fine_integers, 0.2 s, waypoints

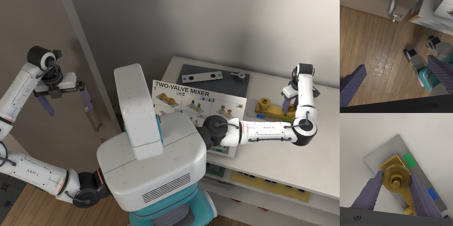R 149 -719 75, 0 0 -100, 2 100 0, 54. L 330 190 443, 0 0 -100, -34 -94 0, 128. Base. Camera -459 92 1337, 55 -19 -81, -43 -90 -8
14857,-71916,7550,266,31369,-74,5353,33014,19038,44344,30914,-5400,71,12800,0,0,0

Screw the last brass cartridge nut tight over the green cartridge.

14576,-71726,7257,8375,30230,45,4352,32997,18992,44369,30918,-5401,69,12800,-20,3,-1
